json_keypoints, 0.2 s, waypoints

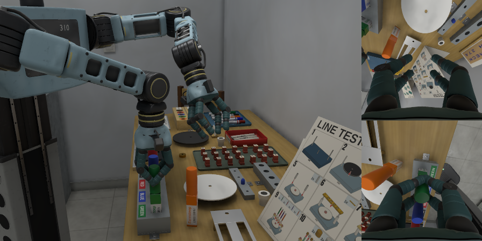R 464 -46 135, 0 1 -100, -72 -70 0, 0, tips 20 1 126, 19 7 131, -19 4 130, -19 -5 129. L 545 124 215, 46 -21 -86, 42 91 0, 36, tips 19 26 131, 19 -26 131, -19 -26 131, -19 26 131. Base. Camera 865 -627 487, -47 84 -29, 88 48 -2
{"right": {"points": [464.1, -46.7, 255.4, 471.2, -39.1, 135.5, 456.8, -53.0, 135.4], "thumb": [19.9, 1.3, 126.0], "index": [18.6, 7.1, 131.1], "middle": [-18.6, 3.9, 129.9], "ring": [-18.6, -4.6, 129.5]}, "left": {"points": [489.4, 149.1, 319.0, 556.3, 149.1, 215.5, 532.7, 98.3, 215.3], "thumb": [18.6, 26.4, 131.5], "index": [18.6, -25.8, 131.2], "middle": [-18.6, -25.8, 131.0], "ring": [-18.6, 26.1, 131.3]}, "base": [0.0, 0.0, 0.000]}

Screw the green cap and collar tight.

{"right": {"points": [463.3, -45.9, 255.8, 473.5, -44.6, 135.8, 453.6, -46.2, 135.7], "thumb": [18.7, 30.3, 100.0], "index": [18.6, -40.7, 74.5], "middle": [-18.6, -41.7, 73.6], "ring": [-18.6, 40.6, 75.4]}, "left": {"points": [489.5, 149.2, 319.1, 556.4, 149.3, 215.6, 532.8, 98.5, 215.4], "thumb": [18.6, 26.5, 131.4], "index": [18.6, -25.9, 131.1], "middle": [-18.6, -25.6, 130.8], "ring": [-18.6, 26.4, 131.2]}}
